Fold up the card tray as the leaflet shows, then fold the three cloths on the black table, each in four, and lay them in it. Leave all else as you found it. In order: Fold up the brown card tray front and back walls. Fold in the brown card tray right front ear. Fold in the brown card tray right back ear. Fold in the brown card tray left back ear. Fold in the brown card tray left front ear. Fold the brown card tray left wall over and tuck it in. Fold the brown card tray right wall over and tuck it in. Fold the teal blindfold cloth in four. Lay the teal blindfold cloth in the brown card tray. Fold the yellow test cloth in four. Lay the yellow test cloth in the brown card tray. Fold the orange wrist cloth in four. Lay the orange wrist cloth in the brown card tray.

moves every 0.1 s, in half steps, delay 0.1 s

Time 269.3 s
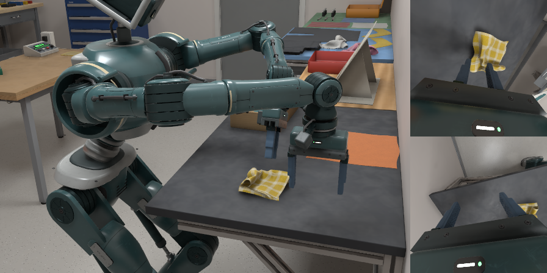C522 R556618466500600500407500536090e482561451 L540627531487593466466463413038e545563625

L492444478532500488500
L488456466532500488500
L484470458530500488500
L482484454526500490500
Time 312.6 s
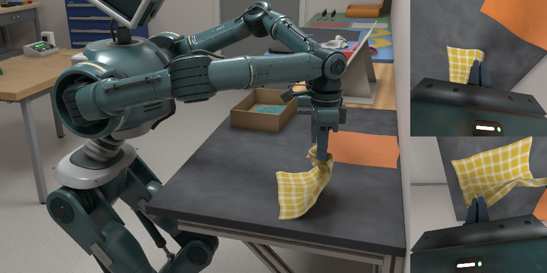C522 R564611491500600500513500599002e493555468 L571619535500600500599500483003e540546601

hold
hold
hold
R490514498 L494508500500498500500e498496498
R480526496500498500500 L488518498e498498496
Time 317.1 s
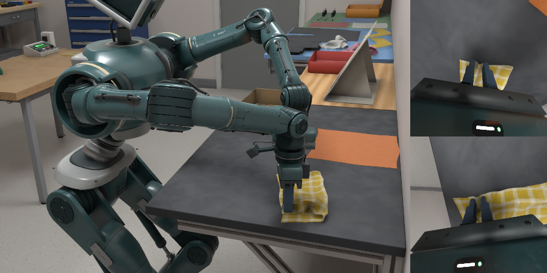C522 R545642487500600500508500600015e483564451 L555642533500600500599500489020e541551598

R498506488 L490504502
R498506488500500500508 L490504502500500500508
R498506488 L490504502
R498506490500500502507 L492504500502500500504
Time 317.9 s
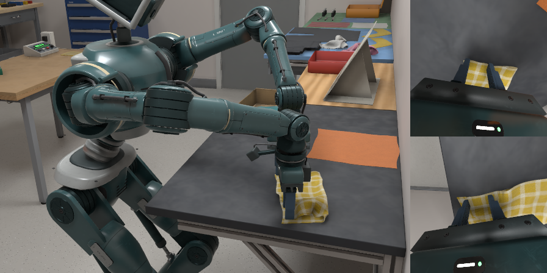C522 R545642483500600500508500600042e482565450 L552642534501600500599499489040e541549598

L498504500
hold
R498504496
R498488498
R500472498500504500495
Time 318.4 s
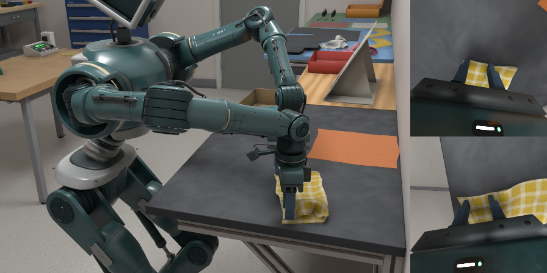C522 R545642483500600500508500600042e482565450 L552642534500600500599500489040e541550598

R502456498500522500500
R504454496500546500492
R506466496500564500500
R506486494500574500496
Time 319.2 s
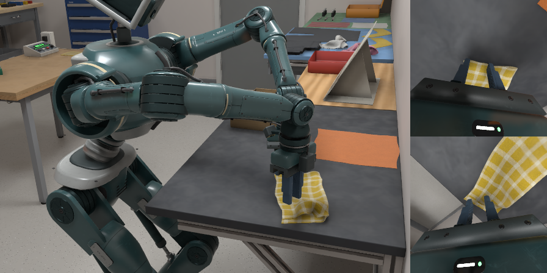C522 R546632481500600500576500565026e480558450 L552642534500600500599500489040e541549598

R504498492498578500500
R504498494500576500500
R502504496500570500500
R500510498500558500500
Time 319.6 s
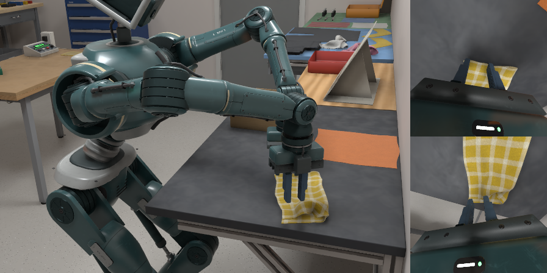C522 R547632480500600500599500514022e481556452 L552642534500600500599500489040e541549598

R500508500500536500500
R500504500500514500497
hold
hold
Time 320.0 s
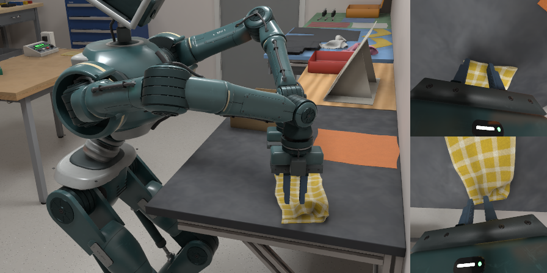C522 R547633480500600500600500492022e481556452 L552642534500600500599500489040e541549598

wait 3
R500500500
hold
hold
R494518500500500500495
R488538498500500500493
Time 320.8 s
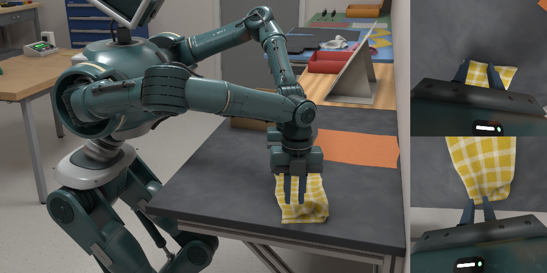C522 R547633480500600500600500492019e481556452 L552642534500600500599500489040e541549598

R488544498
R494536500
R500526502
R502514500500500500510
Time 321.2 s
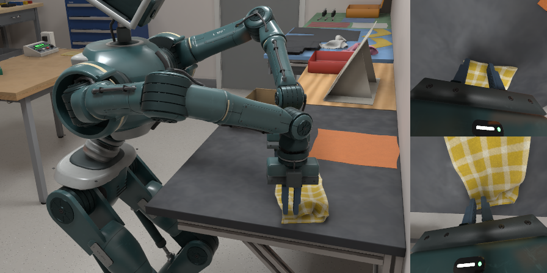C522 R545641480500600500600500492012e481559451 L552642534500600500599500489040e541549598

R504506500
R508506500500500500518
R512506500
R514506500500500502516
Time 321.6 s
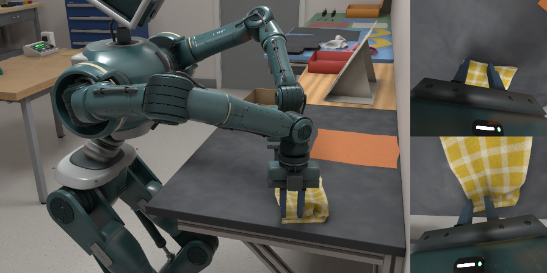C522 R546642480501600500600499492030e482560451 L552642534500600500599500489040e541549598

R514504498
R514504498500500500516
R516506498
R516504500500500500515
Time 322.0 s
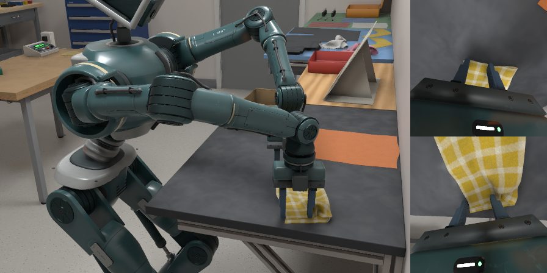C522 R549642479500600500600500492055e484561453 L552642534500600500599500489040e541550598

R514504500
R514504498500500500515
R514504498
R514504498
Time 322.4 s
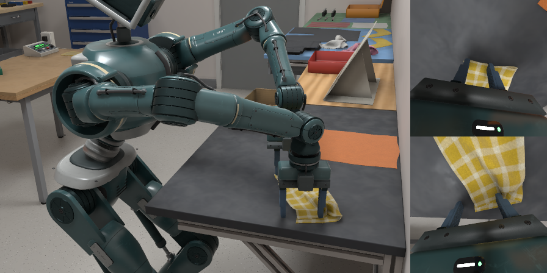C522 R552642479500600500600499492078e486562455 L552642534500600500599500489040e541550598

R510504500500500502500
hold
hold
hold
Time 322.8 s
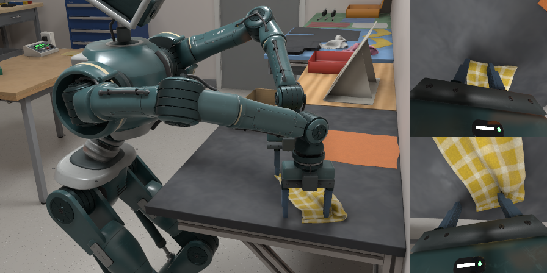C522 R554642479500600500600500493081e487563456 L552642534500600500599500489040e541550598

R500486498
R500466498500500502493e494476502
R504452500
R506454502500498500478
R510472502500494496500
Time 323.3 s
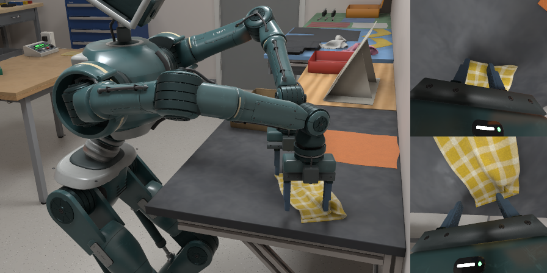C522 R554636479500600500600500493074e486559456 L552642534500600500599500489040e541549598

R512488502500488490475
R512498502500484488500
R512498502502484490475
R514498502502484490500
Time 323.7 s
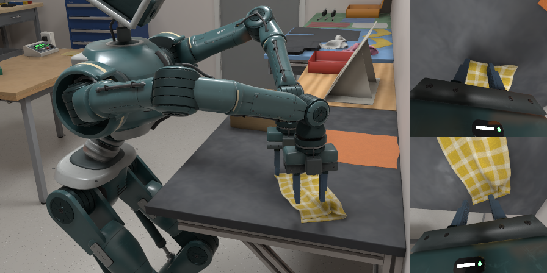C522 R556633480505600500600495500041e485558456 L552642534500600500599500489040e541549598

R514500502500486490500
R508500502500492492500
hold
hold
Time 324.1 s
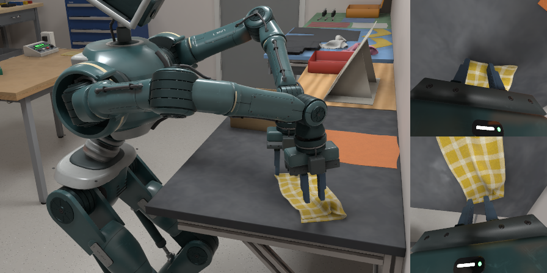C522 R559632480512599501599488510024e484558454 L552642534500600500599500489040e541549598

hold
R508522500500500502500
R514542502500500504500
R512548502
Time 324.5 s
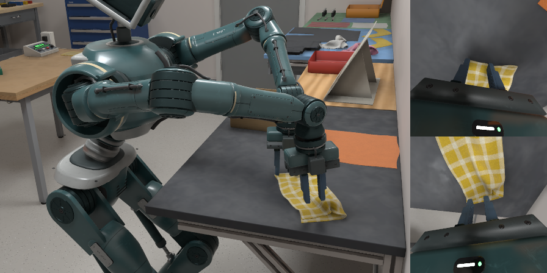C522 R559633480512599501599488510024e485559455 L552642534500600500599500489040e541549598

R504538502
R500528500
R502520500500500500512
R506512500500500502500
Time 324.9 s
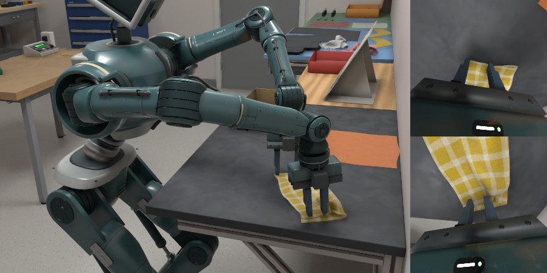C522 R561642480511599501599489510024e488564456 L552642534500600500599500489040e541549598

R510512502500500502523
R510512502500500504500
R510512502500500504518
R512512502
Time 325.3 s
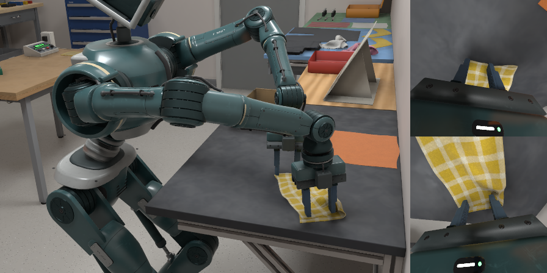C522 R563642480509600501599491509047e490565458 L552642534500600500599500489040e541549598

R512512500500500502516
R514512502500500502500
R512512502500500502516
R514512502500500502500
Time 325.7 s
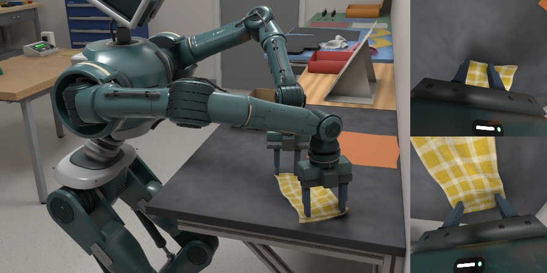C522 R566642481507600501599493510072e492566462 L552642534500600500599500489040e541549598

R514512502500498502514
R514512502500500502500
R512512500500500502507
R512510500500500502500
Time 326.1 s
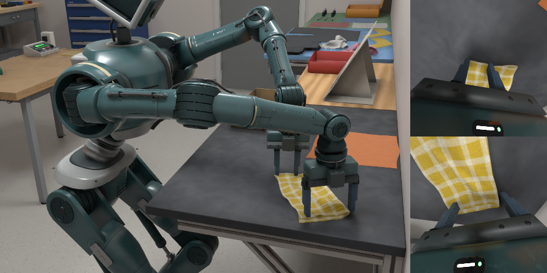C522 R568642481504600500599496510094e495569466 L552642534500600500599500489040e541549598

R510510500
hold
R504510502500500498500
hold
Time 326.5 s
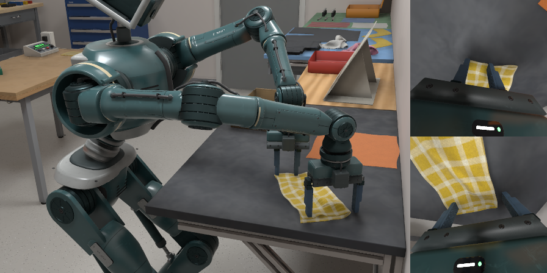C522 R570642481502600500600498510100e497570469 L552642534500600500599500489040e541549598

hold
R504484500 L500484500
R500460498500500498497 L500464500500502500505
R480444484500506498500 L506446494500514500500e490474506
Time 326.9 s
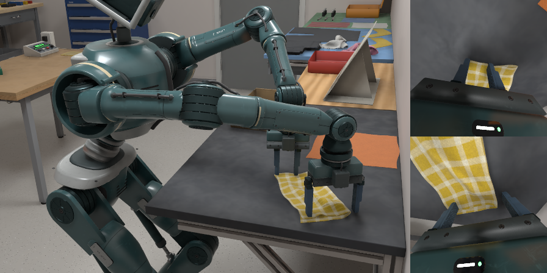C522 R570641481501600500600499510100e497570469 L552641534500600500599500489040e541549598

R456442470500514500500 L510444486500530500504
R444446461500518502500 L512462478500538500500
R442448463500516504497 L512486474500538500504
R440460467500514504500 L510498472500536500500
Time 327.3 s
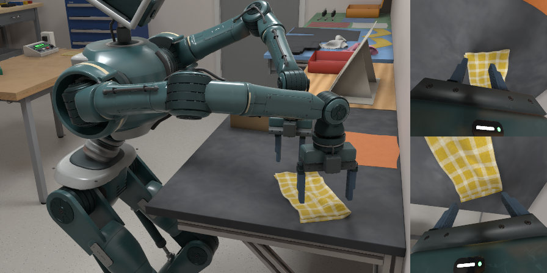C522 R562630476501600500600499502097e490561460 L554631531500600500596500471048e539546599

R438470467500512502500 L510498470500538500503
R438476467500512500500e442470457 L510498472500538500500
R440476469500512500500e442472461 L510498472500536500503
R438476469500512502500 L510498472500536500500
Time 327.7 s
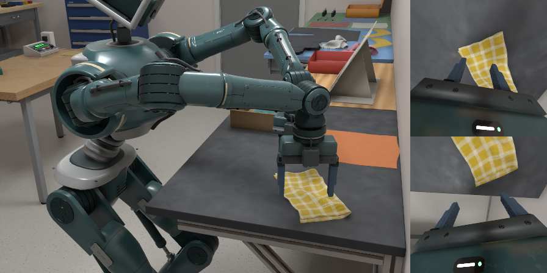C522 R550622469500600500600500492094e478554450 L556630525500600500584500446055e540550594

R438478469500510502497 L510498470500538500504
R438478469500510500500 L510500472500538500500
R438476469500512500500 L510498472500538500503
R436476469500512502500 L510498472498536500500e494510474
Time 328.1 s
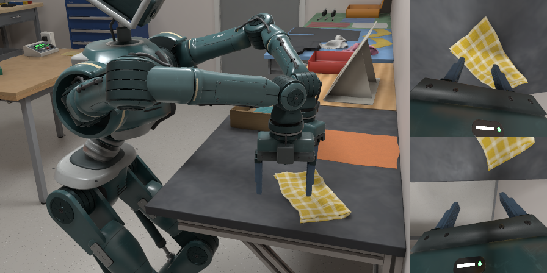C522 R536617463500600500599499484091e465550442 L558630519500600500567501425062e540554589

R442478471500510502500 L510498472498536500503
R464486480500506500500 L510498472500538498500
L510498472500538498504
L510498472500538500500
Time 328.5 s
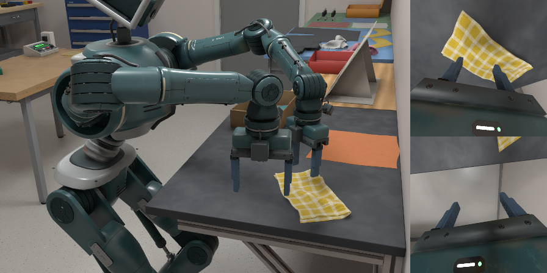C522 R525613457500600500597499477091e453549437 L560629513500600500544500410068e539557583

L510498470500536500503
L510498470500536500500
L508498474500534500500
L506498484500522500500
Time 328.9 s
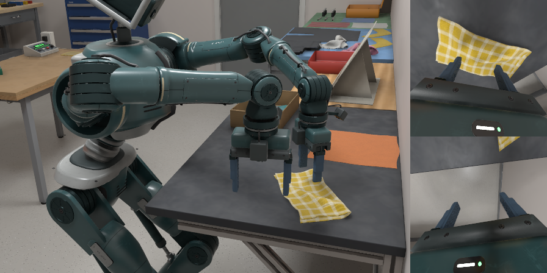C522 R525613457500600500597500477091e453549437 L562629507500600500518500402075e537561577

hold
hold
hold
L496526500
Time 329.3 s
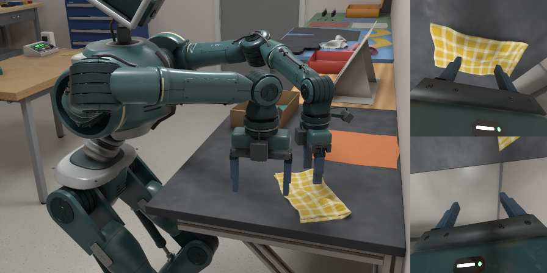C522 R525613457500600500597500477091e453549437 L562628505500600500508500400075e536563574

L492552500500496500500
L490558502e504522500
L492550502e500512500
R498500500 L494536502e502514498
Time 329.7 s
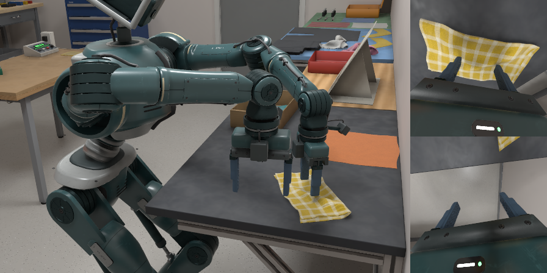C522 R525613457500600500597500477091e453549437 L561638505500600500510500401075e537566574

L498524500e502516500
L502516500e500510500
L502510500
L500510500
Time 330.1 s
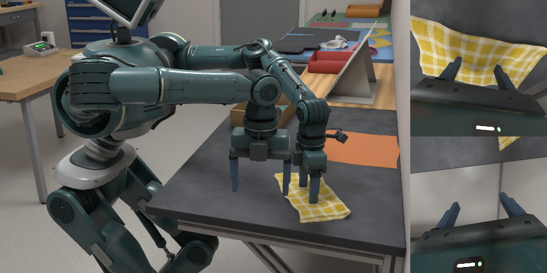C522 R525613457500600500597500477091e453549437 L561642505500600500510500401075e537569574

L500510500500500500493
hold
hold
hold
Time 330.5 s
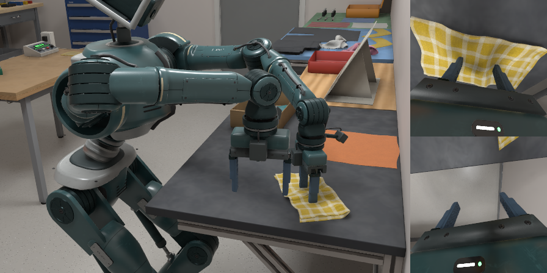C522 R525613457500600500597500477091e453549437 L561642505500600500510500401068e537569574

L500510500500500500493
hold
hold
hold
L500510502500502502494
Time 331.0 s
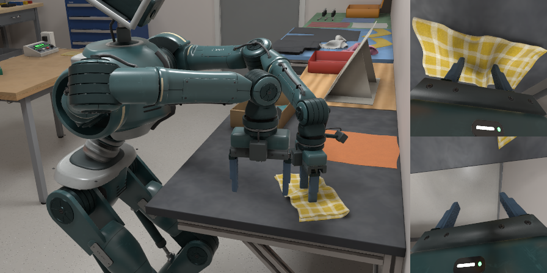C522 R525613457500600500597500477091e453549437 L561642505500600500510500401062e537569574

hold
L500510500500500500500
hold
L500510500500500500494
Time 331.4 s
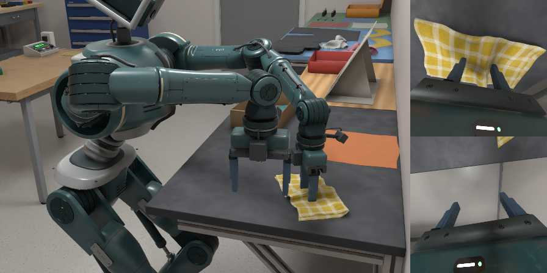C522 R525613457500600500597500477091e453549437 L561642505500600500510500401056e537569574

hold
hold
hold
L500510500500500500493
hold
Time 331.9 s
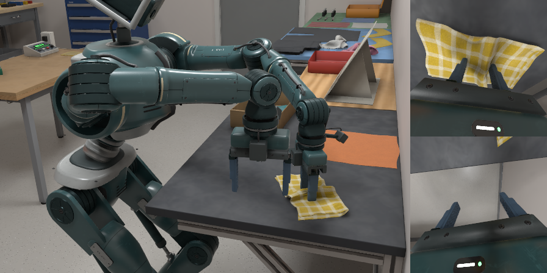C522 R525613457500600500597500477091e453549437 L561642505500600500510500401046e537569574

hold
hold
L500510500500500502494
hold
hold
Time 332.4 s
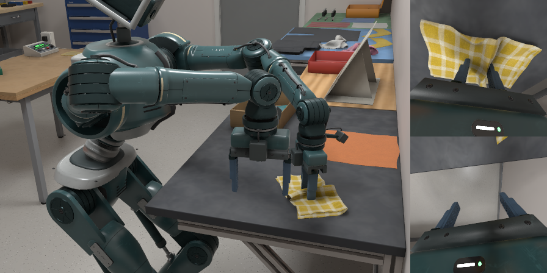C522 R525613457500600500597500477091e453549437 L561642505500600500510500401039e537569574

hold
L498510500502500500493
hold
hold
L498510502500502500500
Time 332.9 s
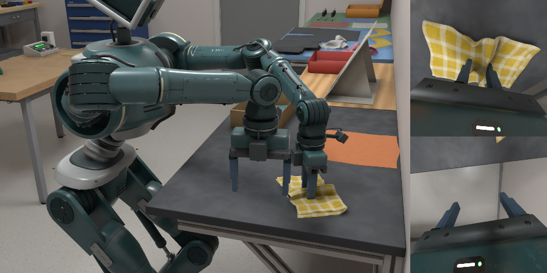C522 R525613457500600500597500477091e453549437 L561642505500600500510500401032e537569574

L498510502500502500494
hold
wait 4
L500510500500500502493
hold
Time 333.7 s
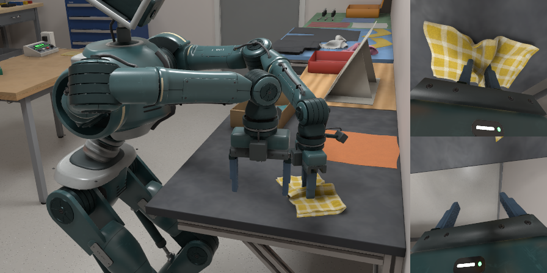C522 R525613457500600500597500477091e453549437 L561642505501600500510500400027e537569574

hold
L500510500502500500504
hold
L500510500500500500500
